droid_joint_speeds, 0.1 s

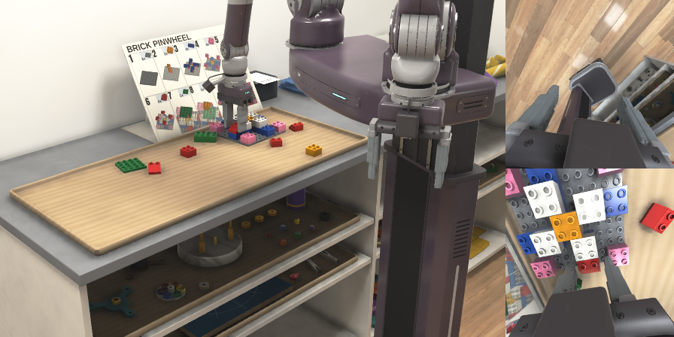R joints 85 47 50 67 1 15 73, 96 -566 52, 1 -1 -100, -36 93 -1, 44. L joints 49 2 23 144 1 11 -5, 187 336 281, 1 1 -100, 71 -71 0, 94. Torso joints 830. Base. Camera 837 1161 742, -38 -83 -40, -91 42 -1

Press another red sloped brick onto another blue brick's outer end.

[-0.49, -0.22, 0.09, 0.23, 0.00, -0.08, 0.14, 0.53, -0.01, 0.00, 0.00, 0.00, -0.01, 0.00, 0.01, 0.00, 0.000, 0.000, 0.000, 0.00]
